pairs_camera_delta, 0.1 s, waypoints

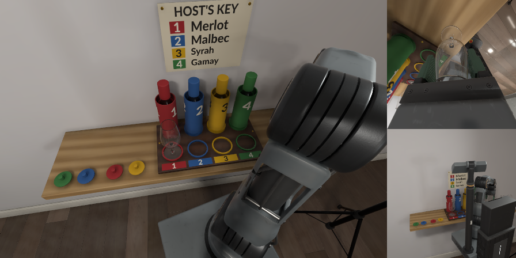R 340 -37 594, 2 62 78, 83 42 -36, 64. Base. Camera 592, 0 -64 -77

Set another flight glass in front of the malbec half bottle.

position x=-77 y=+7 z=-7 rotation rx=+1.7 ry=-7.7 rz=-10.3 grip=-10 | base forward=+0 left=+0 turn_left=+0.0
